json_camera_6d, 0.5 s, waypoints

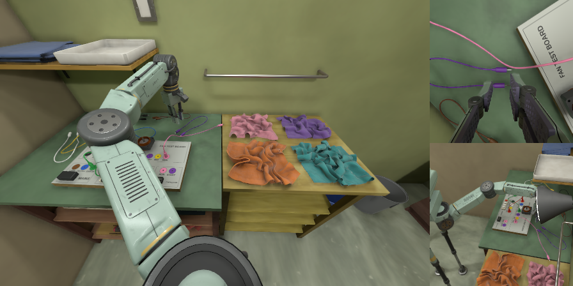R -183 -124 718, 2 72 69, -57 58 -58, 26. Base. Camera 513, 0 -73 -69
{"arm": {"position": [-0.183, -0.124, 0.718], "rotation": [0.823, 0.380, -0.423, -0.568, 0.580, -0.584], "gripper": 0.026}, "base": [0.000, 0.000, 0.000]}

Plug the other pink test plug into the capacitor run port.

{"arm": {"position": [-0.192, -0.122, 0.741], "rotation": [0.993, -0.079, 0.089, 0.119, 0.690, -0.714], "gripper": 0.026}, "base": [0.000, 0.000, 0.000]}
